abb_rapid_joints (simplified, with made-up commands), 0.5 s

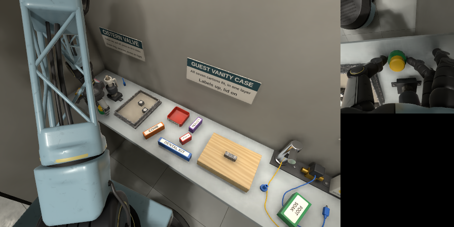R joints -30 46 21 107 -29 32 -2, 505 463 24, 0 0 -100, 31 95 0, 53, tips 0 -39 176, 30 98 174, 0 37 178, -30 98 174. Torso joints 553. Camera 102 -169 745, 55 29 -78, 41 -91 -5
MoveAbsJ [-30.2,46.1,20.8,106.6,-28.7,32.5,-2.0], v10, fine, tool0;
g_MoveTo 52.8;
Set_thumb [0.0,-39.3,175.8];
Set_index [30.3,98.2,174.5];
Set_middle [0.0,36.8,178.2];
Set_ring [-30.3,98.2,174.2];
Set_torso [552.7];

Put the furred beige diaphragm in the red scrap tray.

MoveAbsJ [-29.5,44.2,21.8,106.9,-27.7,34.2,-2.8], v50, fine, tool0;
g_MoveTo 61.3;
Set_thumb [0.0,-43.4,175.8];
Set_index [30.3,124.1,157.7];
Set_middle [0.0,41.5,178.2];
Set_ring [-30.3,122.6,158.3];
